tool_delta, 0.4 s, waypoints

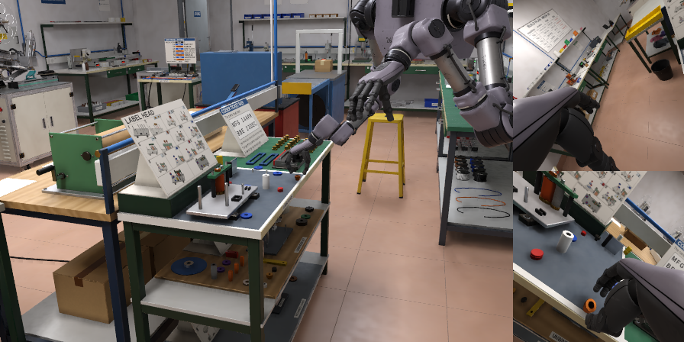R 158 583 1845, -4 100 2, -94 -4 33, 38, tips 15 20 124, 23 73 125, 5 73 125, -11 40 66, -27 38 60. L 281 228 1159, -3 98 -21, 90 12 41, 96, tips 15 12 123, 26 -105 124, 5 -106 125, -16 -106 122, -40 -102 103. Base. Camera 1424, -1 30 95, 100 2 0

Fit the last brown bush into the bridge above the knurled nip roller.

R500498516500500500501t500500500i500500500m500500500r500500500l500500500 L500500500 B500500500
